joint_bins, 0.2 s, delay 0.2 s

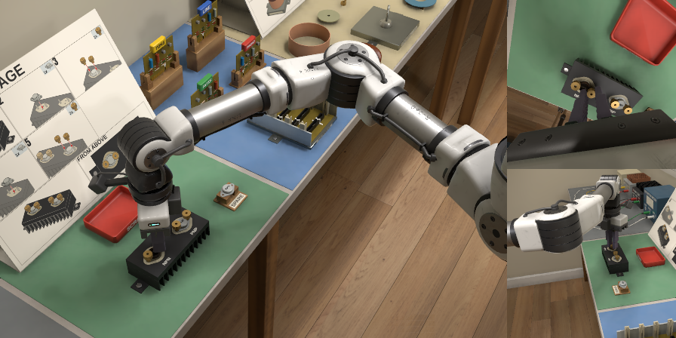R joints 14 95 -91 91 -85 89 -155, 708 294 64, 0 0 -100, 79 -61 0, 15. Torso joints 602. Base. Camera 79 721 984, 49 -51 -71, -72 -70 1

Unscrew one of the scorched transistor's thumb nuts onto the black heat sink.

128 128 128 128 128 128 128 69 128 128 128 128
